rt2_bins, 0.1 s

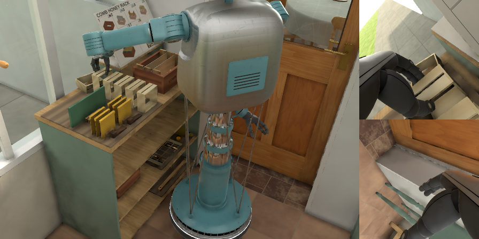R 60 -292 609, -85 -6 -52, 23 -93 -27, 96, tips 15 -12 123, 21 106 124, 4 106 125. L 463 452 925, 0 0 -100, -81 -59 0, 42, tips 15 -19 124, 24 -75 126, 7 -76 125. Base. Camera -1209 752 1822, 74 -33 -58, -39 -92 3

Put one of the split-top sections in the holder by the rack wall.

0 128 128 128 128 128 128 0 128 128 128 128 128 128 128 128 128 128 128 143 128 128 128 183 128 128 128 128 128 128 128 128 128 128 128 128
